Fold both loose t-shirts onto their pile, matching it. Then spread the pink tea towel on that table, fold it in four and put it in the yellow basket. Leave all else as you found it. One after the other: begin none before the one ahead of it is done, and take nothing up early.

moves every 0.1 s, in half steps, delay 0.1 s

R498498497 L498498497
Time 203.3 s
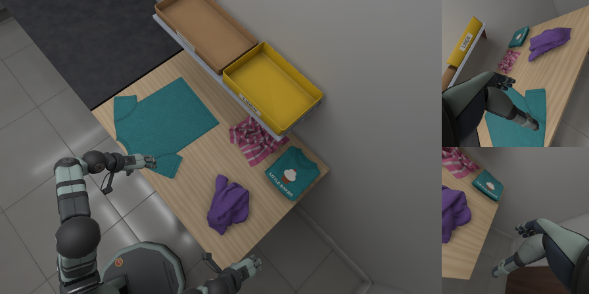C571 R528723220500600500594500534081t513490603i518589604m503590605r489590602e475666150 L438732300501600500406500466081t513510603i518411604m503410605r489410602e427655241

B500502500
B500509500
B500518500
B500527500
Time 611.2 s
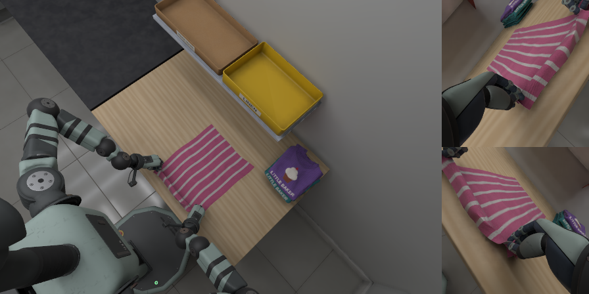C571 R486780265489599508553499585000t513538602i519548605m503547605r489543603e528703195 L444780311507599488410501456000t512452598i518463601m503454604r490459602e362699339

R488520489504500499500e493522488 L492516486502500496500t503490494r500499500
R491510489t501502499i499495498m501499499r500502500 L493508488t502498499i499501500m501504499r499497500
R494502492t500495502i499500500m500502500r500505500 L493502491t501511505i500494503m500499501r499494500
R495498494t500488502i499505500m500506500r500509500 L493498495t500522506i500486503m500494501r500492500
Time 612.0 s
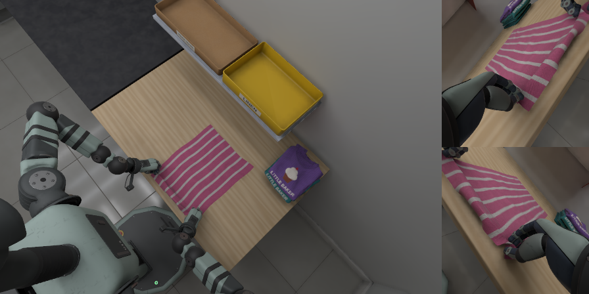C571 R484783262490599510553497585015t513526604i518553605m503553605r489553603e527706193 L441782309509599489410503456000t511453597i517463600m503453603r489448602e360701338

R494498492t500498500i500502500m500502500r500502500 L493498495t504540509i500486505m501490503r500499500
R494498492t500495500i500505500m500505500r500505500 L492498493t505548508i501484505m502485503r500496500
R494498492t500498500i500502500m500502500r500503500 L492498493t504520503i500490503m501497501r500499500
R495498494t500495500i500505500m500505500r500505500 L495498494t499495499i500493501m500499499r500497500
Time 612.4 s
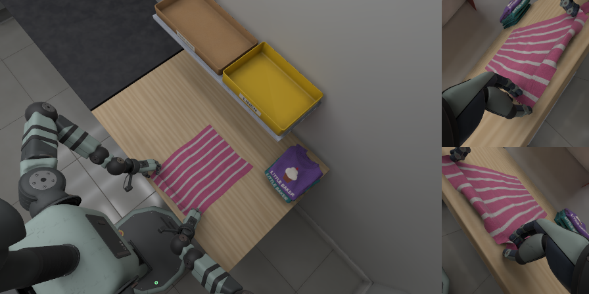C571 R483782261490599510552497585023t513522604i518557605m503557605r489557603e527707193 L440782308509599489410503456037t515494606i518448605m504441606r489445602e359701338

R496496495t500498500i500502500m500502500r500502500 L496494495t497486499m499502499r500497500
R499488498t500495500i500505500m500505500r500504500 L499486498t498493499i500493500m499497499r500494500
R502478499t500498500i500502500m500502500r500502500 L500478500t499496499i500497500m499499500r500497500
R503470500t500495500i500504500m500505500r500505500 L502472503t500501500i500495500m500496500r500495500
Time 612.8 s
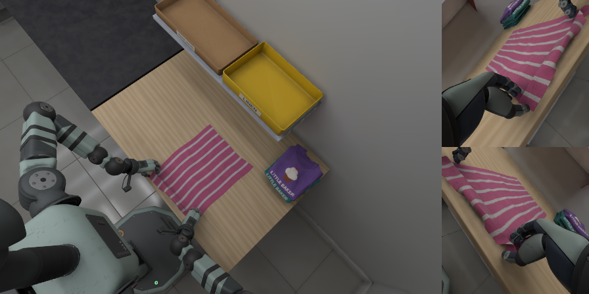C571 R483779261490599510552497585031t512518604i518562605m503562605r489562603e528705192 L439778308509599489411503455028t513482605i518441605m503441605r489440602e358700338

R504466502t500493500i500507500m500507500r500507499 L504468502t500505500i500493500m500494500r500494500
R505466503t500493500 L505468503t500508500i500491500m500491500r500491500
R505470503r500504500e506486508 L507470505t500507500
R507474505e504490512 L506474508
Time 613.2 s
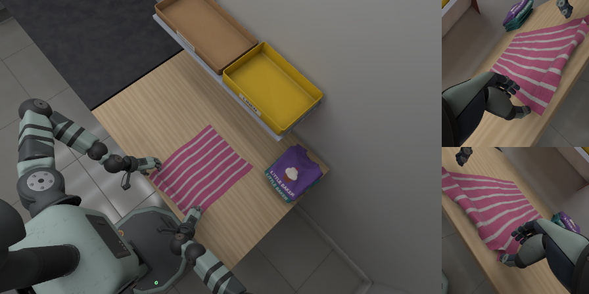C571 R484772262490599510553497585045t512511604i518568605m503568605r489569602e529702192 L441772309509599489411503455044t513489605i518432606m503432605r489431602e357696338

R508480504e505486516 L507478505
R507484502 L505482503
R506488501 L502488503
L501494502
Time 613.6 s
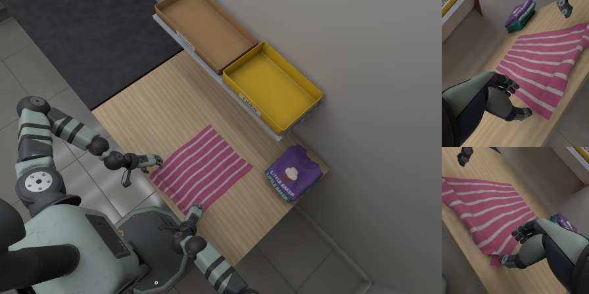C571 R485769263489599510553497585045t512510604i518568605m503568605r489569602e530699196 L442769311509599489411503455046t513490605i518432606m503431605r489431602e358693339

hold
hold
R499500498502500499500
hold
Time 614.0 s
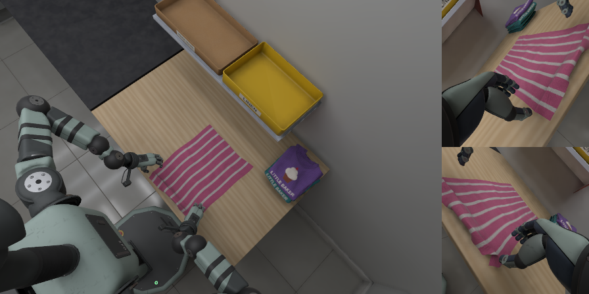C571 R485769263490599510553497585045t512510604i518568605m503568605r489569602e530699195 L442769311509599489411503455046t513490605i518432606m503431605r489431602e358693339

hold
L499500496
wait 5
R500498497
hold
hold
hold
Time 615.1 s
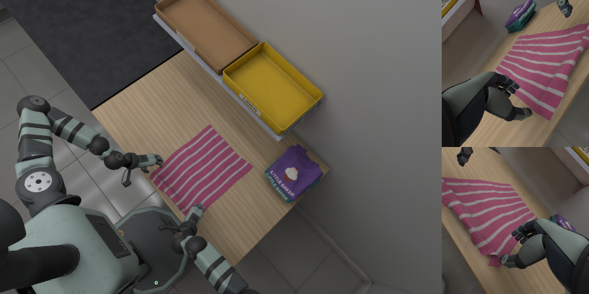C571 R485769263490599510553497585045t512510604i518568605m503568605r489569602e530699195 L442769310509599489411503455046t513490605i518432606m503431605r489431602e358694339

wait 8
R496512495t500501500i500499500r500499500 L498510491502500499500t500499500i500501500m500501500r500501500
R492522493t500504500i500498500r500497500 L498522484t500496500i500502500r500503500e502524496
R494526492t501508500i500496500m500498500 L497526480t500489499i500505500m500503500
R495528494500500500500t500502500i500497500m500497500 L496526482t500497500i500503500m500503500
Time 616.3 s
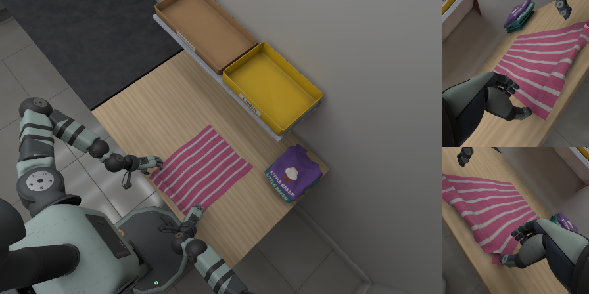C571 R484774262490599510553497585039t513515604i518566605m503568605r489567602e529702191 L442773307509599489411504455037t513483604i518435606m503433605r489433602e358697339

R495528494t500502500i500499500m500499500r500498500 L499528486500498500500t500497500i500503500r500502500
R496528495t500498500i500499500m500498500 L498528488t500503500i499500500
R498528497500500500500t500499500e493520498 L498528491
R496528495 L497528492
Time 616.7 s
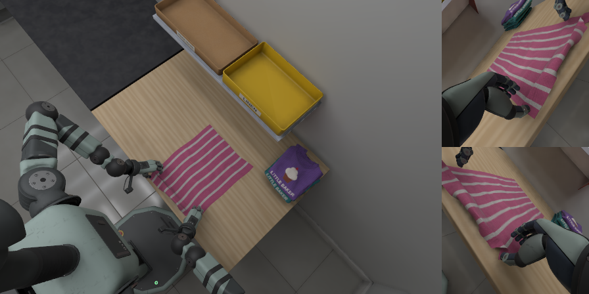C571 R484779261490599510552497585038t513514604i518565605m503565605r489565602e527706190 L442779306509599489411504455037t513485604i517436606m503435605r489435602e360702338

R498516497 L498518494
R499504498 L499504496i501500500
hold
hold
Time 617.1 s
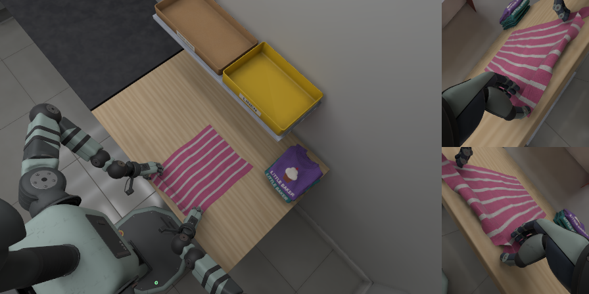C571 R484782261490599510553497585038t513514604i518564605m503565605r489565602e527707190 L441781305509599490411504455038t513486604i518436606m503435605r489435602e361704338

hold
R499502498 L499502498
R499506498 L499504498
R498506497 L500506497
R499506498 L500506497
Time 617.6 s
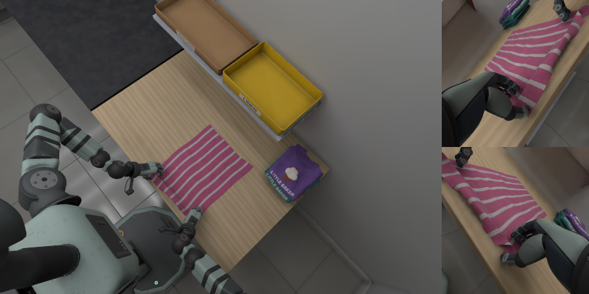C571 R484783261490599510552497585038t513514604i518564605m503565605r489565602e527708191 L442782305509599490411504455038t513486604i518436606m503435605r489435602e362704338

R499506498 L499504496
R499506498 L499504496
R498506497 L500504497
R498506497 L500504497
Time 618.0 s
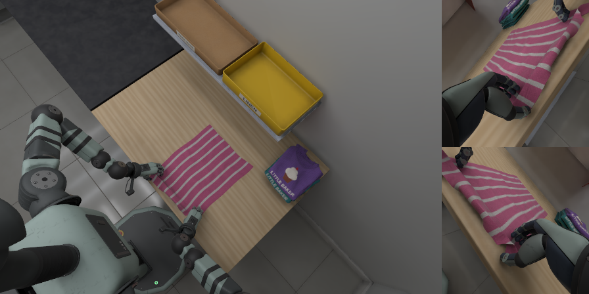C571 R484784262490599510552497585038t513514604i518564605m503565605r489565602e527708191 L442783305509599490411504455038t513486604i518436606m503435605r489435602e362705338

R498508497 L500506497
L499506498
Rm500500501 L499508498
L499506498
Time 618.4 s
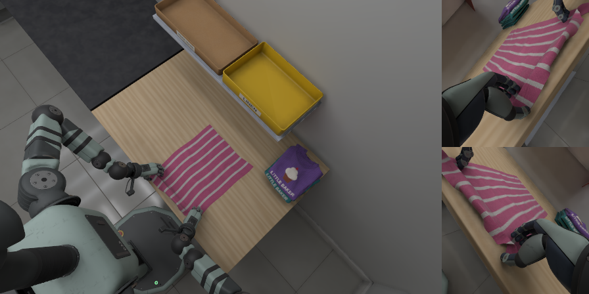C571 R483784262490599510553496585037t512515604i518564605m503565605r489565602e526709192 L442784305510599489411504455038t512486604i518436606m503435605r489435602e363706338

hold
Rt501499501
Lt502500501m500501500
hold
R499508498t501501500i500499500m500498500r500498500 Lt501499501i500502500m500502500r500502500
R500506500t501503500i500498500m500499500r500496500 L500506500t501496500i500503500r500504500
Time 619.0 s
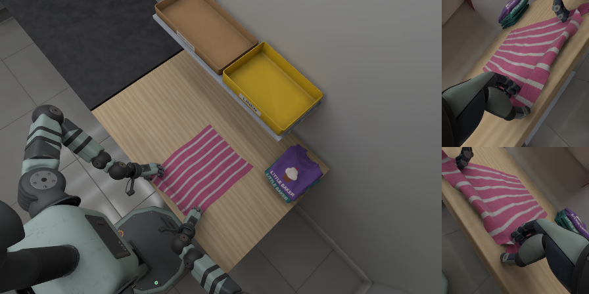C571 R483784262490599510553496585037t512515605i518564605m503565605r489564602e527709192 L442783305509599489411503455037t512485605i518436606m503436605r489435602e363705338

Rt501509499i500496500m500498500r500495500 L501504502500498500500t502489498i499507499m500503499r500507500
R503504500t502518496i500491498m500495499r500496500 Lt503480495i499511497m500506498r500506500
Rt502520495i500490498m500494499r500497500 L502504503499500498500t503474492i499514496m500508498r500505500
R503504500t502521493i499488497m500492498r500496500 L501502502i500511497m500507499r500504500
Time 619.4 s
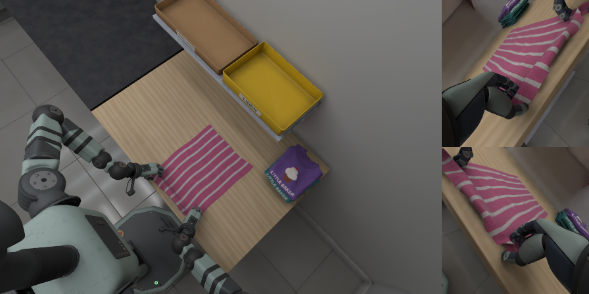C571 R484784262490599510552497585020t513526603i518557604m503561604r489559602e527708192 L442784305509599489411503454016t514471602i517445604m503440604r489442602e363706338

R500504500t502515495i499490498m500492499r500496500 L500502500t501491498i500507499m500506500r500504500
R500504500t501508497r500496500 L499504498t500499500i500504500r500504500
R502506499498502501500t500504499m500496500r500495500 L500504500t499500501r500505500
Rt500503500i500495499r500496500 Lt499502501i500503500m500502500r500505500
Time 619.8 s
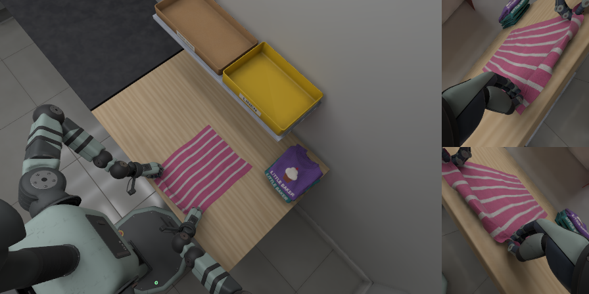C571 R484784263490599510553497585001t514538600i517551603m503553603r490554602e527708192 L443784305510599489411504455001t514463600i517451603m503447603r490447602e363705338

R500506497t500502500m500498500r500496501 L500506497t499502502i500502500m500501501
R500506497m500498500r500497501 L500506497r500503500
R499506498t500505499i500494499m500497500r500497501 L499504498t500499501i500502500m500501501
R499508498t500507498i500493498m500497500 L499506498t500495498i500504499m500502500r500502501
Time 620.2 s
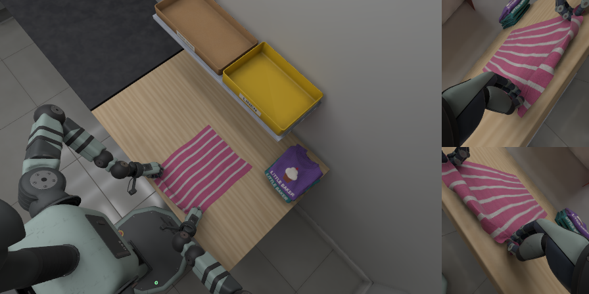C571 R484784263490599510553497585001t514537600i517550604m503552604r490550602e527708193 L444784306510599489411504454001t514465602i517452604m503450603r490451601e364706338

R500508497t501511496i500490497m500496499 L500506500t501493497i500506498m500502500
R500506497t501514493i500487495m501495498r500499500 Lt501489496i500508498m500503500r500502501
Rt502516492i500486495m501494499r500499500 L499506498t501487494i500509496m500503499
R500506500t502518491i499484494m500493498 L499506498t502481490i499513494m500505498
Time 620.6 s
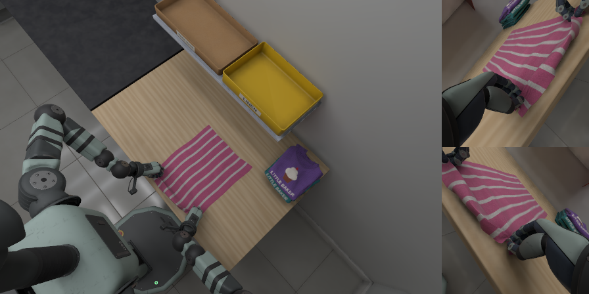C571 R485784264490599510553497585000t515538601i518551605m504550604r490548601e527708193 L444784306510599489411504455000t514463602i518453604m503453603r490454602e364706338

R500506500t501518490r500499501 L500506500t502481490i499514494m500505498r500501501
Rt501519489i499483493m500494498r500499501 Lt503481490i499515494
R500506497t502520489m501494498 L499504498t503480490
Rr499499501 Lt503480489i501516493m501505498r500500501
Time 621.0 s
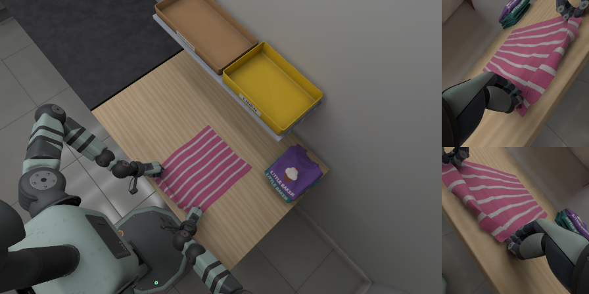C571 R485784264490599510553497585000t515538601i520550605m503548603r490545602e527708193 L445784306510599489411504455000t512462601i514453604m503454603r490457602e365705339

R500506497m501494498 L499506498t504479489
Rm500494498
hold
Rt501520489i495483493 Lm501506498
Rr500500501 Li502517493r499500501
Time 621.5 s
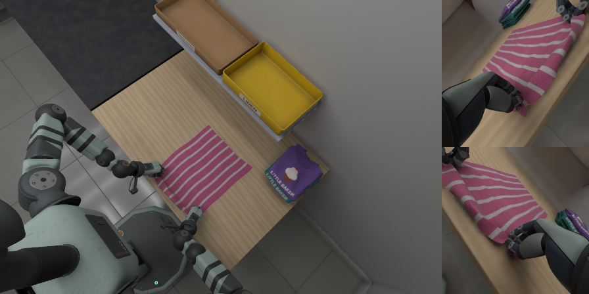C571 R485784264490599510553497585000t515539601i521549605m503547604r489544602e527708193 L445784306510599489411504455000t512462602i514453604m503454603r490458601e365705339

Rm501494497
Lt503479488
Ri498482492r501497499 L496506498t502479488m500506498r500500501
Rm500494498
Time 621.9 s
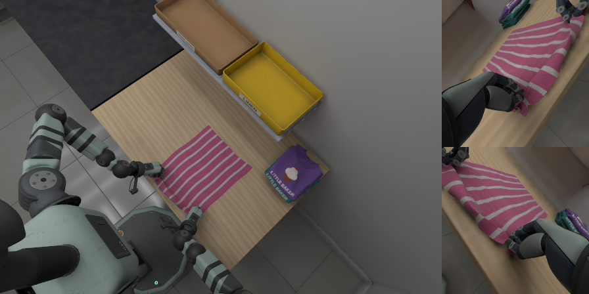C571 R485784264490599510553497585000t514539601i519550605m504546603r490543602e527708193 L445784306510599489411504455000t516461602i523455605m504456603r489459601e365705339

hold
hold
Rt502520489
Ri494484493
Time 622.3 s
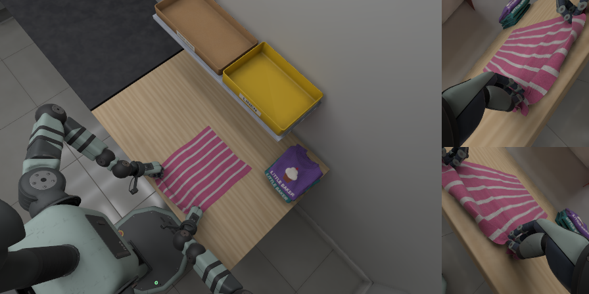C571 R485784264490599510553497585000t515540601i522548605m503546604r490540601e527708193 L445784306510599489411504455000t516461602i523455605m504457603r490459602e365705339

R500504497r500499500 L496504498
R503494500 L498494501
R507482502i500481492 L502480506
R509470505m501494498 L509468508m500505497
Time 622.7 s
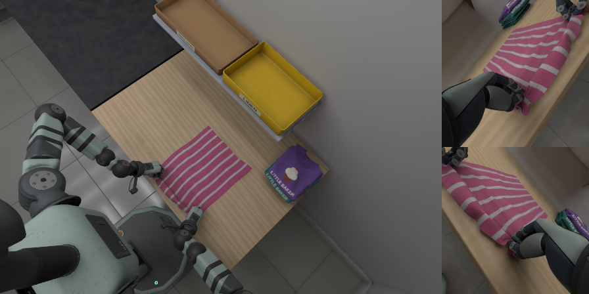C571 R486782265490599509553498585000t514540601i519550606m503546604r490540601e527707193 L445781307509599489411503455000t516461602i523455605m504456604r490458603e365704339

R509464508t503520489r500499500 L512462508500500503500t501479488r500501500
R513462510498498501500m501493497 L513462510
R516458513 L516460513i493515493
R520458515498500501500t501520489 L516458518
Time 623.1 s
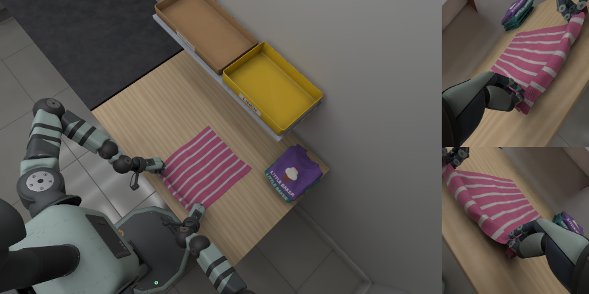C571 R489773268489599509553499585000t515541601i522549606m504546604r490539601e529702195 L449773310508599488411502455000t515460602i523455605m504457603r490459603e366698341

R521458517r500499499 L519456521498500501500
R523458520498500501500i494482492 L522456521500500503500
R527456522 L526456523500500503500
R533458525497500500500m500492496 L530458528500500503500
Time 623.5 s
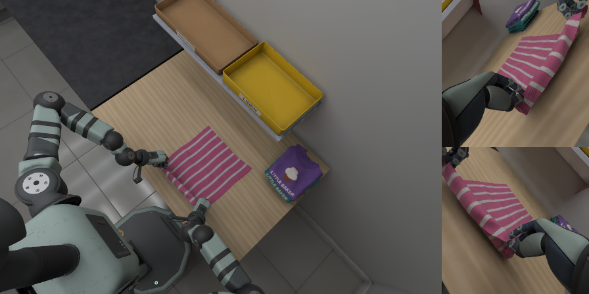C571 R495764273488599508553500585000t515541601i525547605m504546605r490538600e530694199 L454763315506599487411500454000t515460602i522455605m504457603r490459603e371691344

R534462529496500501500 L534460529500500503500
R535464531t502520488e502476509 L536464533i494516493e528482506
R539466533498500501500 L537466534500500503500e528486506
R541472536498500501500 L539472536t502479488m500505498
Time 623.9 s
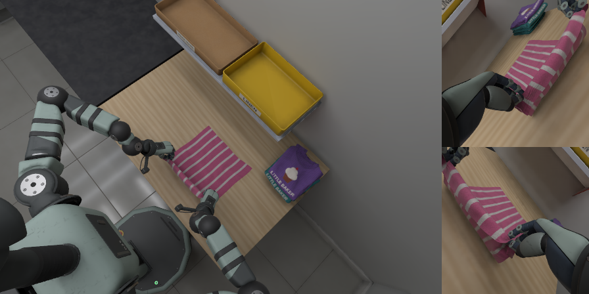C571 R503756280487599505553502585000t515542601i525546605m504546605r490538600e531688202 L462756323504599487411498455000t514460602i519454605m504457603r490459603e377687345

R543476538 L543476538500500503500i497517492
R544482539498500501500 L544482539t503479488
R545488541 L544488542498500501500i498518491
R544496539498500501500 L544496542498500501500m500506497
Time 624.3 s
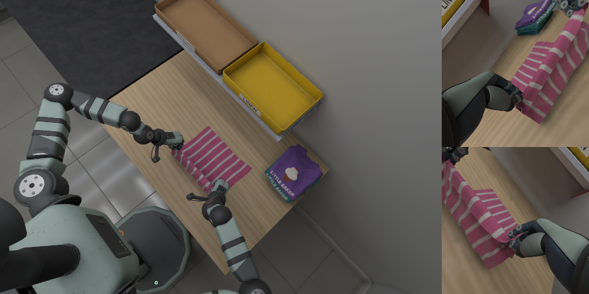C571 R512753288486599504553504585000t515542601i525546605m504546605r490538600e531684205 L470753331503599486411496454000t513460602i517454606m504457603r490459603e384684346

R545502538 L545500541500500503500
R544508539498500501500e496508527 L543508538500500503500r500501500
R545512538e492514529 L541514539
R540518534497500500500e492512532 L539520536500498503500
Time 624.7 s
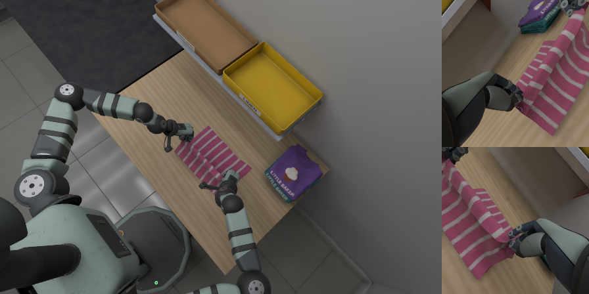C571 R523755298485599503553506585000t515542601i525546605m504546605r490538600e530685210 L481755342501599485411494454000t513460602i518454606m503457603r490460603e392684346

R537522534e491514533 L537522534500498503500
R535528531498500501500 L535528534498500501500
R534532529 L532532531498500501500
R531534526 L530534528
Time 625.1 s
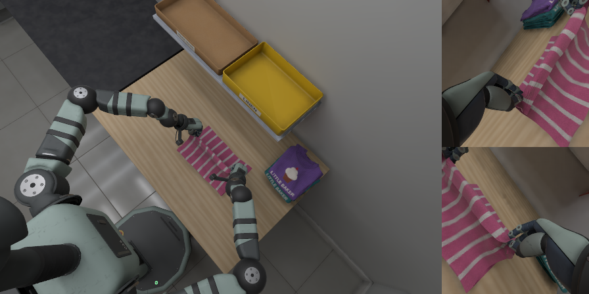C571 R530761304484599501552508585000t515542601i525546605m504546605r490538600e527688217 L488761348500599484411492454000t513460602i518454606m503457603r490460603e401687344

R527536522498500501500 L527534524500500503500
R523536520 L522536521e540528486
R522536518 L519536518
R518536513497500500500 L517536515500500500500
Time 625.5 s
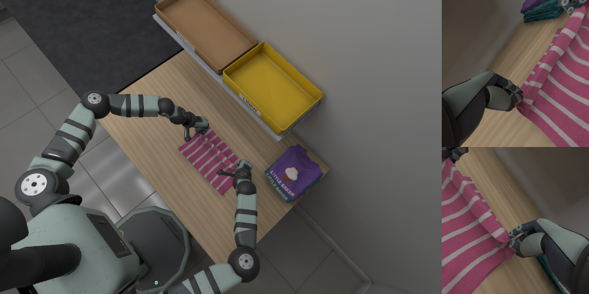C571 R536769309483599500552509585000t515542601i525546605m504546605r490538600e524692224 L493769354498599484412491454000t513460602i518454606m502457603r490460603e408692342

R516532513 L516534513498500501500i498519491
R512532511 L512534511
R511532507 L509532508501500502500
R508526507500500500500 L507528505t503478488
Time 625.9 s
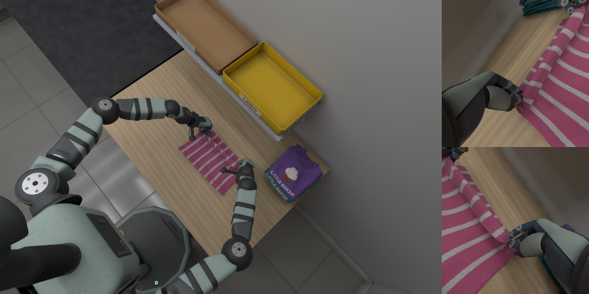C571 R539777312483599499552510585000t515542601i525546605m504546605r490538600e520696230 L497777357497599483412489455000t513460602i518453606m502457603r490460603e415696339

R505522503 L505522503
R503512500 L501512502500500500500
hold
hold
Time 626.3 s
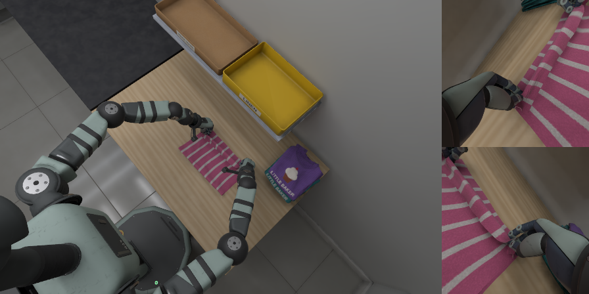C571 R540780313483599499552510585000t515542601i525546605m504546605r490538600e518698232 L497779358497599483411489455000t513459602i518453606m502456604r490460603e417698338

hold
R498498497
hold
L497498500
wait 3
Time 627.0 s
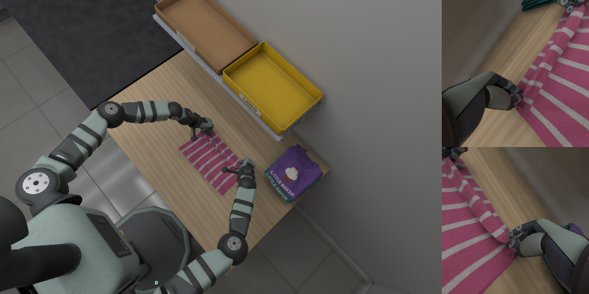C571 R540780313483599499552510585000t515542601i525546605m504546605r490538600e518698232 L497779358497599483411489455000t513459602i518453606m502456604r490460603e417697338

R499502496504504499500 L498500497502496496500
R499506496509506495500i492485493r500501501 L498504497505494491500
R498506494512508493500t501513493i492488495m500494497r499503501 L498506497507492487500t502485492i498515493m501504498r500498500
R498502494515508490500t499500500i492495498m500499499r499507502 L496504498509492483500t500498499i499507497m501500500r500495500
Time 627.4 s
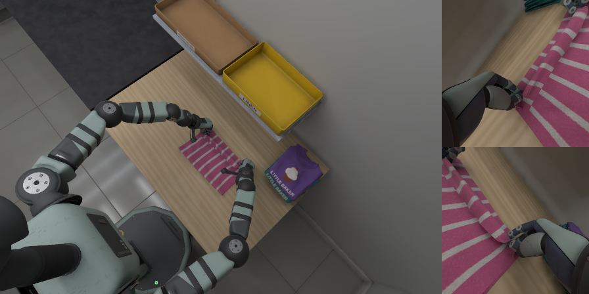C571 R540781313486599505555504583000t514542601i524546605m503546604r490539601e520700229 L497780358503599486413496451000t513459602i518453606m503456604r490460602e413699339

R498500497515506490500t498487503i493503500m500505501r499512502 L496502498509496483500t500511502i500498499m501494501r500491500
R502500499514502489500t499488503i496500499m500503501r500507501e504520479 L498498501509498485500t500510503i501501500m501496502r500494500
R504498502513500490500t499485503i497501499m501506501r500507500 L502498503509500485500t499513502i500498499m501493501r500493500
R505498503514500492500t500494501i499501500m500502500r500502500 L508498504509500485500t499506501i500499500m500497501r500497500
